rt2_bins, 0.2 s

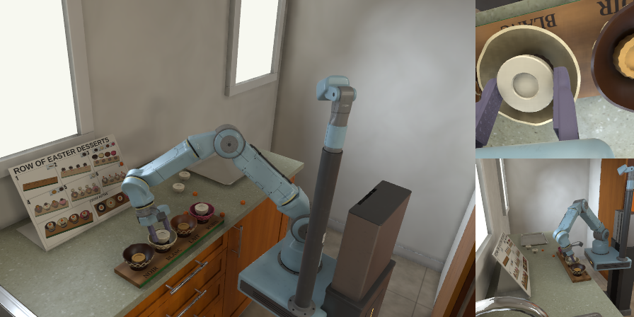R 402 393 78, -42 -4 -91, -11 99 0, 50. Base. Camera -422 1034 884, 56 -71 -43, -76 -64 7

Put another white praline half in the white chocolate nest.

0 128 128 128 126 129 128 24 128 128 128
